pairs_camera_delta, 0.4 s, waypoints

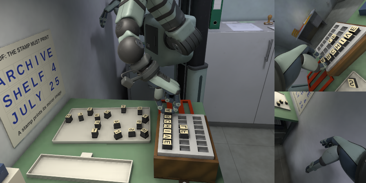R -128 -343 1031, 5 88 47, -93 21 -30, 81, tips 13 -10 103, 18 89 104, 3 90 105, -11 90 102. L 89 54 584, 7 88 47, -98 -2 18, 6, tips 13 -26 104, 13 -53 104, 6 -37 53, -8 -36 47. Base. Camera 425, -5 -88 -47

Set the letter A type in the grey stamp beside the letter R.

R: position x=+1 y=+0 z=-1 rotation rx=+0.1 ry=+0.0 rz=-0.2 | L: position x=+0 y=-4 z=-2 rotation rx=-0.2 ry=-0.7 rz=+0.1 grip=-6 thumb thumb_x=+1 thumb_y=-8 thumb_z=-2 index index_x=+2 index_y=+8 index_z=-2 middle middle_x=+0 middle_y=+0 middle_z=+0 ring ring_x=+0 ring_y=+0 ring_z=+0 | base forward=-1 left=+0 turn_left=+0.0
